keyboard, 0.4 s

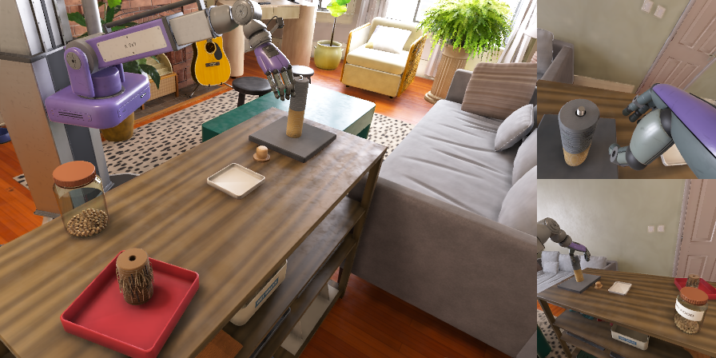R 76 383 1032, 27 96 12, 48 -3 -88, 49, tips 15 16 122, 21 81 123, 4 79 123, -13 79 120, -28 81 106. Base. Camera 568, 4 56 83, 100 -7 0

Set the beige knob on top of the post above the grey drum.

> a30 f58 s45 k6 q12 j8 x2 thumb 0 -5 1 index 0 2 0 middle 0 2 0 little 0 2 0
